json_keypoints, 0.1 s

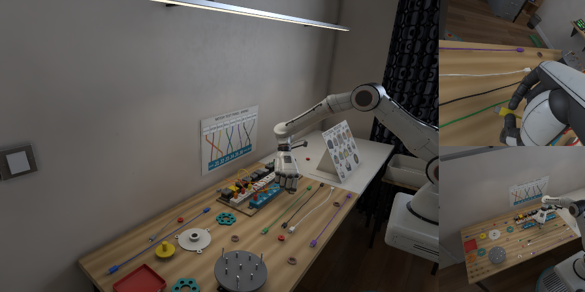R 607 0 61, 3 -2 -100, -59 80 -4, 2, tips 25 49 156, 27 79 158, 9 64 91, -14 60 81, -31 59 73. Base. Camera 199 1114 717, 56 -75 -35, -80 -60 1
{"arm": {"points": [603.9, 2.7, 181.1, 613.7, -8.7, 61.5, 600.9, 8.7, 60.8], "thumb": [24.7, 48.7, 155.5], "index": [26.9, 79.4, 157.8], "middle": [9.3, 63.8, 90.8], "ring": [-14.3, 60.5, 80.6], "little": [-31.0, 58.8, 73.2]}, "base": [0.0, 0.0, 0.000]}

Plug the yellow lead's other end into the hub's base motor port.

{"arm": {"points": [589.3, -6.7, 197.4, 614.5, -1.9, 79.7, 605.2, 15.8, 80.2], "thumb": [26.2, 63.0, 148.5], "index": [28.8, 65.6, 149.8], "middle": [9.3, 63.6, 89.9], "ring": [-14.9, 60.4, 81.1], "little": [-30.4, 58.8, 73.7]}, "base": [-0.1, 0.0, 0.000]}
